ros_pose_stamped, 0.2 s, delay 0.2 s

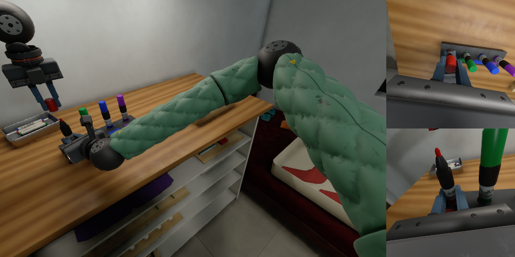R 607 399 57, 52 83 -18, 85 -53 0, 21. L 624 417 176, 0 1 -100, 65 -76 0, 22. Base. Camera 148 5 436, 80 -1 -59, -1 -100 0
right_pose: {position: {x: 0.6070, y: 0.3990, z: 0.0569}, orientation: {x: -0.671, y: -0.371, z: -0.562, w: 0.310}}
right_gripper: {position: 0.0207}
left_pose: {position: {x: 0.6238, y: 0.4169, z: 0.1764}, orientation: {x: -0.938, y: -0.347, z: -0.002, w: 0.002}}
left_gripper: {position: 0.0221}
base: {forward: 0.0000, left: 0.0000, turn_left: 0.000}

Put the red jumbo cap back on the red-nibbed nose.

right_pose: {position: {x: 0.6073, y: 0.3995, z: 0.0567}, orientation: {x: -0.671, y: -0.371, z: -0.562, w: 0.310}}
right_gripper: {position: 0.0005}
left_pose: {position: {x: 0.6062, y: 0.3967, z: 0.1580}, orientation: {x: -0.938, y: -0.347, z: 0.001, w: 0.002}}
left_gripper: {position: 0.0003}
